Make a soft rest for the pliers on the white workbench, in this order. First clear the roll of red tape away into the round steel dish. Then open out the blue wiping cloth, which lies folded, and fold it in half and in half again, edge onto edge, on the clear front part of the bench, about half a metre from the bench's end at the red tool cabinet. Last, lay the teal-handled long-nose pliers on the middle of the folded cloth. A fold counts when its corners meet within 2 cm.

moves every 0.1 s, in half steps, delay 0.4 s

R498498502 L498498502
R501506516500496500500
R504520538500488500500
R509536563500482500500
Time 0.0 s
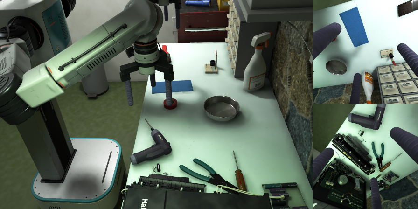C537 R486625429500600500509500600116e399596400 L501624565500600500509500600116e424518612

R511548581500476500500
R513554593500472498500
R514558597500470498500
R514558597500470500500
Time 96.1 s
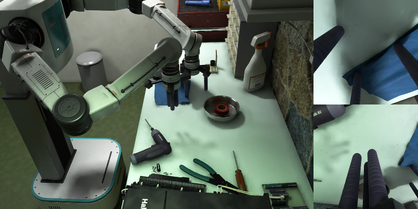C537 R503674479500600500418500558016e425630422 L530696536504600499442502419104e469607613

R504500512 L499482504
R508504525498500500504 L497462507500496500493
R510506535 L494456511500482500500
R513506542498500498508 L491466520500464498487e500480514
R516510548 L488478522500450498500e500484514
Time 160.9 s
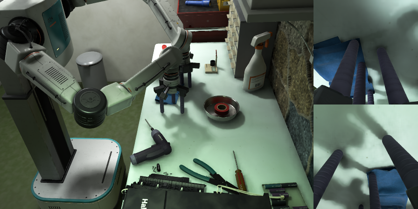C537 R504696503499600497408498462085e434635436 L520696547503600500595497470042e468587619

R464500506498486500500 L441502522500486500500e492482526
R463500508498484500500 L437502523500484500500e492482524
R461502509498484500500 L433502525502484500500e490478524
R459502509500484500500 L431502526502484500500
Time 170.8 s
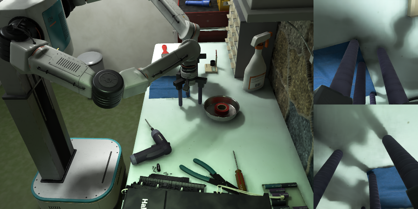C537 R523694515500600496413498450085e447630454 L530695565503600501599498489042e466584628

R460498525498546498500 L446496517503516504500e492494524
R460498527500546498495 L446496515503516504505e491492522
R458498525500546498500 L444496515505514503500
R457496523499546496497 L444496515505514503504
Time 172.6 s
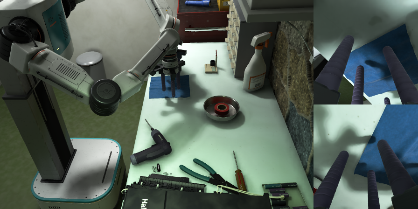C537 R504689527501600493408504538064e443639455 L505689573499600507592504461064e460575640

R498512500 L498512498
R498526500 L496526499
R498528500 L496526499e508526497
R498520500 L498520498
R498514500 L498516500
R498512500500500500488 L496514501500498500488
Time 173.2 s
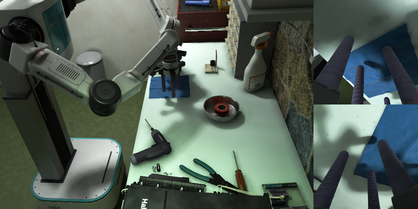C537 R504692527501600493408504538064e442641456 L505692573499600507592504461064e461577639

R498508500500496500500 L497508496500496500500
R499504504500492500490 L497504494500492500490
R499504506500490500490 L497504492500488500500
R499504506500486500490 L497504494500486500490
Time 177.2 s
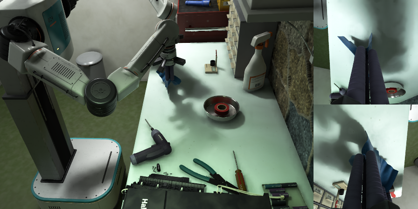C537 R503674531501599515409507459009e442633447 L503674568498599485591508542009e453566650

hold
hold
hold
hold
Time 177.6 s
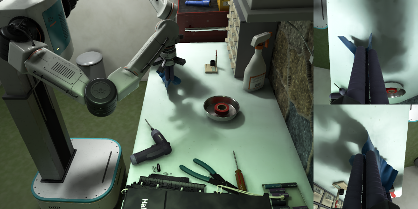C537 R503674531501599515409507459009e442633447 L503674568498599485591508542009e453566650

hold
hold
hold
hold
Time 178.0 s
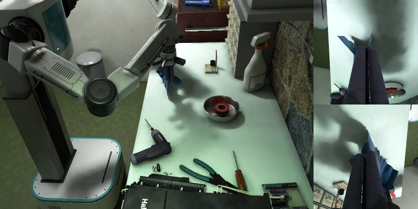C537 R503674531501599515409507459009e442633447 L503674568498599485591508542009e453566650

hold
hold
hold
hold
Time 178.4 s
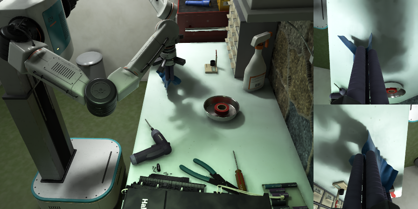C537 R503674531501599515409507459009e442633447 L503674568498599485591508542009e453566650

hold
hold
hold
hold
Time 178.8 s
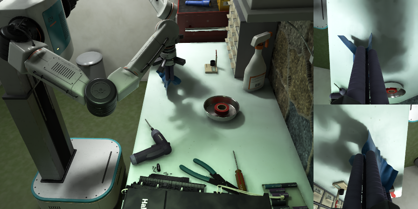C537 R503674531501599515409507459009e442633447 L503674568498599485591508542009e453566650

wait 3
R502500500500500514500 L502496500502500514500
R506500499501500528500 L506496501503500530500
R510498498504500536500 L510496498504500536500
R510500498504500536500 L510496498504500534500
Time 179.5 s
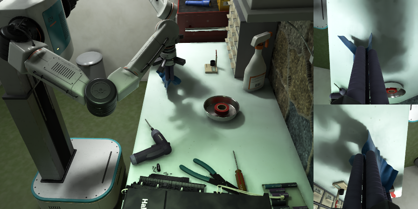C537 R503674531501599515409507459009e442633447 L503674568498599485591508542009e453566650

R510500496503500528500 L510498496503500528500
R512502498501500520500 L512502496501500520500
R514510498 L516508497500500512500
R518516497 L518516499500500502500
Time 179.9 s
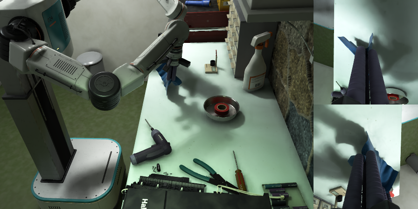C537 R504674531480596517410488459009e448627454 L505674569478597487587526542009e459571641

R516516497500500490500 L516518497500500490500e506520497
R512512498499500482500 L512514498499500480500e498506512
R508506497497500472500 L506508501497500472500e490490524
R506502499496500466500 L506504501496500466500e483480531
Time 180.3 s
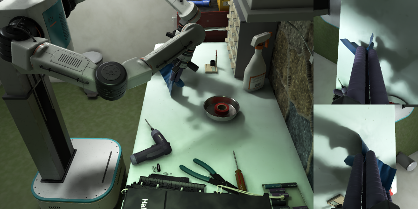C537 R508676531468593517412477458009e451625460 L509675568464593488583537542009e463576634

R504502499496502464500 L504504499496500464500
R506500499499500468500 L504502497497500468500
R504498497499500480500 L502500498499500480500
R500498498
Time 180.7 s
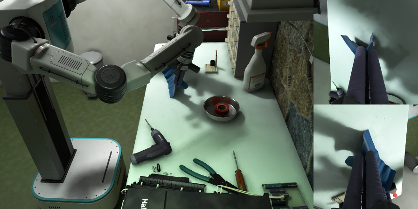C537 R511679530483597516410491458009e447629455 L511679568480597487588524542009e460573640

R498500500500500500500 L500500500
hold
hold
hold
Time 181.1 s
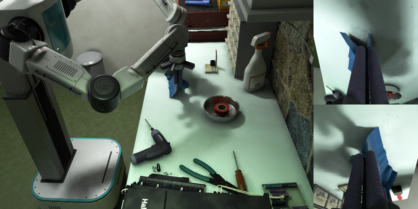C537 R512679530502599514409508459009e444632451 L512679568499599485591507541009e457570644

hold
hold
R498498498500500498500 L498498500499500496500
R500496498499500484500 L500500500499500482500e492496513
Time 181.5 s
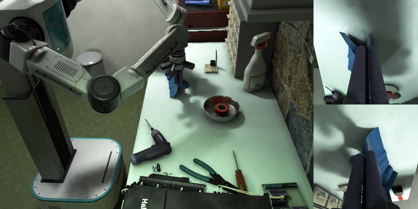C537 R512679531501599515409507459009e444633451 L513679568498599485591508541009e457570644

R500496500497500468500 L500498500497500468500
R498494500496500464500 L500496500496500464500e485466505
R498494498496500466500 L500496498497500468500
R500496498497500470500 L500500498499500470500
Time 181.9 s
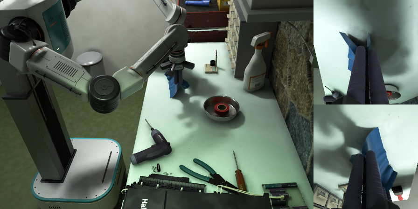C537 R512679530503599514409509459009e443633449 L513680568501599485591505541009e456569645

R500502498498500474500 L500502500499500472500
R496502501498500476500e478526488 L496502501498500476500
R488510502499500484500 L488510500498500486500
R480520503501500496500 L480522501
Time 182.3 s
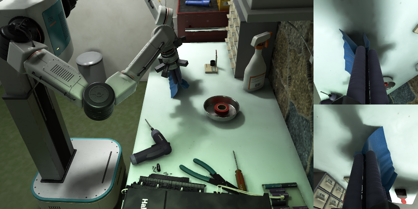C537 R512678530528595512415531458009e438637444 L513679568525595483590484541009e453561646

R478528502502500512500 L478528502502500510500
R478532500502500524500 L478530502502500522500e514514486
R480530501503500530500 L480526501503500528500e514534502
R482528503503500530500 L478524502503500532500e516548510
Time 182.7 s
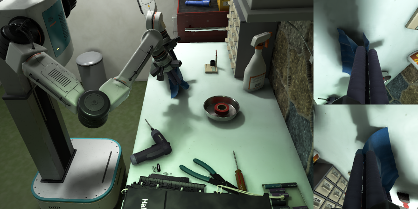C537 R511680531542590511420542458009e434642441 L512682568538590481586472542009e452561646

R486518502502500522500 L484516503502500524500
L492506499
L496498499
R496496499
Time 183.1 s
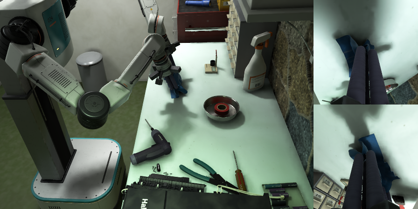C537 R507687531525596513413528459009e435643444 L507688568523596483590486542009e455566646

hold
hold
hold
R500500498
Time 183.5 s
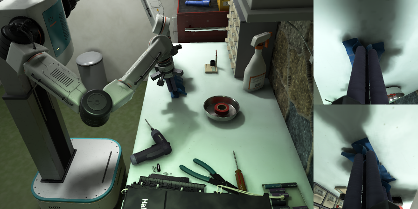C537 R505689531518597513412522459009e436642445 L506690568516597484591492541009e456568646

L498498500
hold
hold
R498500500499518508500 L498500500505518503500
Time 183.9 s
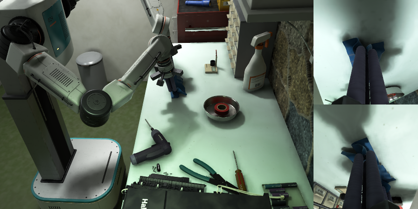C537 R505689531519597513412522459009e436642445 L506690568516597484591492541009e456568646

R496502499499536516500 L498500500510536509500
R496502499499542520500 L500502500512542510500
R496502499499542520500 L500502498512542508500e516528485
R496500499497542519500 L498500498512540508500
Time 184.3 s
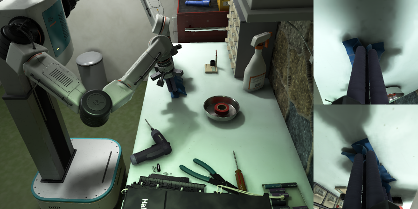C537 R505690531517598512409520464009e436642446 L506690568514598484593492536009e456568646

R494500501497540517511 L498498500510538509511
R496498501500524510500 L498496500507524505500
R498494498501508504521 L498494500502508502521
R498488498 L498488498
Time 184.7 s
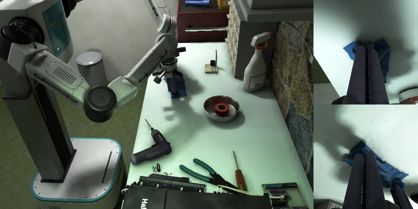C537 R505690531505600508400505495009e440642451 L506691568503599490600498505009e459573643

R498482498 L498482500
R495472495498500500500 L499474504504500497500
R492466487494500501511 L504468510506500497504e498488498
R476476476490502504500 L521474515508502497500e503496491
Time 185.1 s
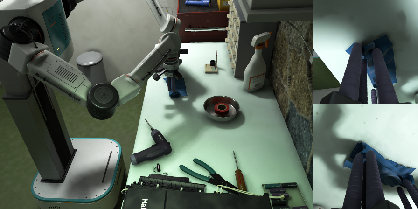C537 R505690531500600507400500506009e441641453 L506690568499600493600501494030e459573642

R460490466490502504504 L540488520510502496503e509502480
R453502461490502504500 L548500520512502496500e514512475
R451506462490502504500 L550506520510502496503
R452506467493502505500 L546506519510502496500
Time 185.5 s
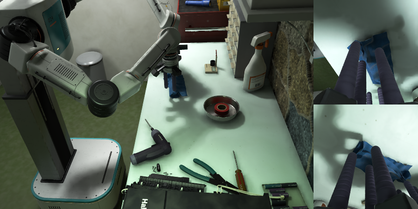C537 R502684528499600503400499507034e442637450 L508684571501600496600499493034e458570642

R459504472493502505500 L537504516508502497500
R477502484 L522500509
R491500495498500500503
hold
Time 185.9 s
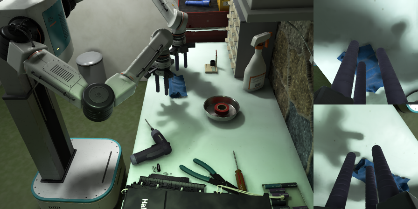C537 R492685520497600496400497509038e438636443 L519685575503600504600497492040e461572637

L498498500
L498498500
hold
hold
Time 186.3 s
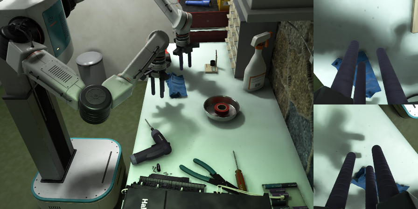C537 R489686518496600494400497509041e438635441 L522686576504600505600497491040e462573636

hold
hold
hold
L496498501
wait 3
R523498506502504498500 L475498494500504502500
R551500512501508496500 L452498490499508504500
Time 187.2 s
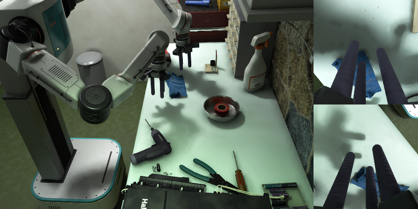C537 R489686518496600494400497509041e438635441 L522686576504600505600496491040e461573636

R568500517501510494500 L435500487497510507500e494500515
R576500520503510491500 L425502486497510509500e492496515
R581500521503510491500 L418502483497512509500e494498513
R581502521503512491500 L418500483497512509500e494496511
R581502521502512489500 L420500483497510509500e495498509
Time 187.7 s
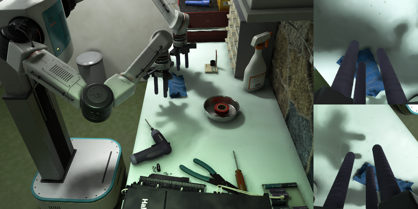C537 R497686520497600495401498513041e441635446 L516686575502600505599498487040e460571639

R576502518502510489500 L426504484497510507500e499502504
R557512513503508491500 L449516488499508504500e504510499
R536524508 L471528495501504504500
R517532503501502496500 L488532498
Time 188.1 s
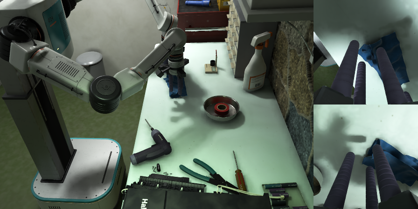C537 R515687525502600497402503522041e446634458 L498686571497600503598504478040e458569642

R504530499 L496528499
R498526498 L498522498
R498520498 L496518501
R501510496 L489510506
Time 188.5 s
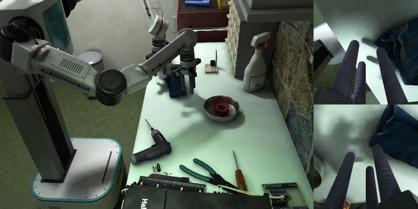C537 R526691527506600498404506526041e448636465 L489691569493600502596507474040e459571641

R507502493 L481502509
R511504492 L478502512
R511504492 L478502514e495508517
R509504490 L478502514e495508517
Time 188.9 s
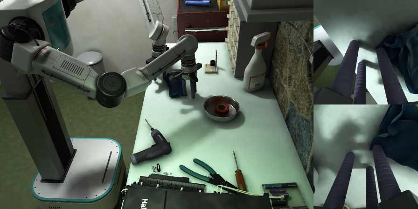C537 R526696527507600498404507526041e447638465 L488696569493600502596507474040e460573640

R509502490 L476502512
R511502490 L476502512
R511504490 L476502512500500502500
R509504490 L476502512
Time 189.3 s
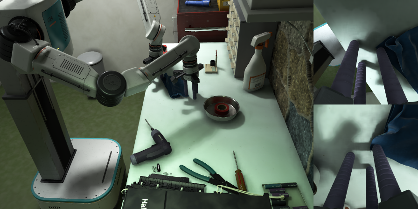C537 R529696526507600498404507527041e447637466 L484696572494600502596506474040e458573644

R509502490 L478502512
L485502507
L492502503
hold
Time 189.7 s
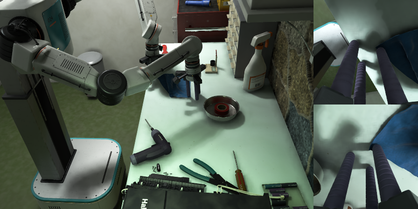C537 R531696524506600498404507527041e448637467 L480696574494600502596506474040e456572647

hold
hold
R497488496500502500500 L500484502
R495472495498504502500 L507464503502500500500
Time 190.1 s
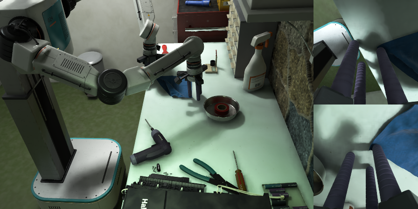C537 R532696523507600498404507527041e448636467 L478696576494600502596506474040e456571648

R489460498498506502500e506486501 L528460499501500496500e494488503
R480458499501508504500 L548468498501500496500e502500498
R460470503501510504500 L574482496501500496500e513508482
R442482506499512504500 L596494492501500496500e521516470
R428494506499512506500 L604498491501500494500e526524463
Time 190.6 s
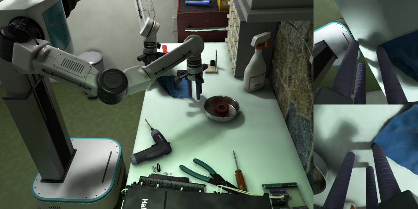C537 R532692523505600497404506529041e449634466 L480691576494600502596506474040e454568648

R422496507499512508500 L604498493503500493500e526526461
R418498508499514508500 L602498493503500493500e526530459
R418498508499514508500 L602498491501500492500e525532457
R422498509499512506500 L600496491501500492500e525536455
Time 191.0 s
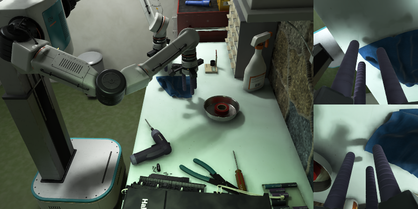C537 R522687524503600497407504536041e447635460 L498688575497600503596503474040e458571643

R428500508499512506500 L592496493501500494500
R444500505499508506500 L568498497501500494500
R462498504501506504500 L546498496
R478498504 L522498498
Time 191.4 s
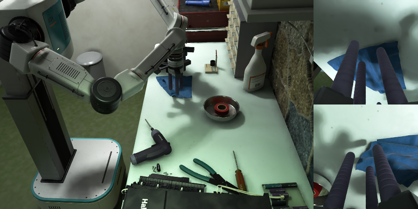C537 R505686526498600497411499545041e442639454 L521688573501600504596500474040e463577634

hold
hold
hold
R492508512 L498512500
